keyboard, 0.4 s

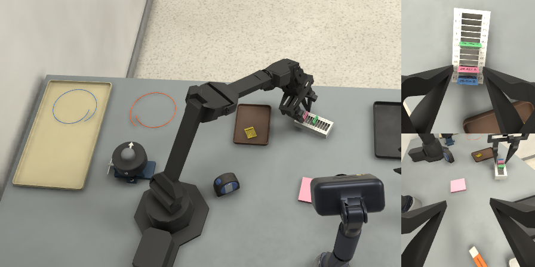R 377 1272 716, -75 61 24, 37 9 93, 66. L 160 1410 973, 21 97 -14, -52 -1 -85, 44. Camera 1449, -9 83 55, 99 11 0

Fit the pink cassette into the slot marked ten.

L> a2 r30 s4 k1
